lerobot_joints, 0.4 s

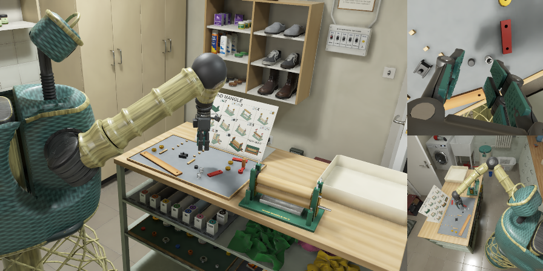R joints 126 14 50 102 -57 -59 88, 703 46 138, 0 -2 -100, -39 -92 2, 43. Torso joints 628. Base. Camera -106 -1324 908, 46 78 -41, 87 -49 4
{"j1.pos": 125.7, "j2.pos": 13.7, "j3.pos": 49.6, "j4.pos": 101.6, "j5.pos": -57.0, "j6.pos": -59.1, "j7.pos": 88.4, "grip.pos": 39, "t1.pos": 627.7, "forward.pos": 0.0, "left.pos": 0.0, "turn_left.pos": 0.0}

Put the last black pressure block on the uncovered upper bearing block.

{"j1.pos": 125.1, "j2.pos": 3.4, "j3.pos": 49.4, "j4.pos": 98.4, "j5.pos": -52.8, "j6.pos": -54.5, "j7.pos": 108.4, "grip.pos": 39, "t1.pos": 626.5, "forward.pos": 0.0, "left.pos": 0.0, "turn_left.pos": 0.0}
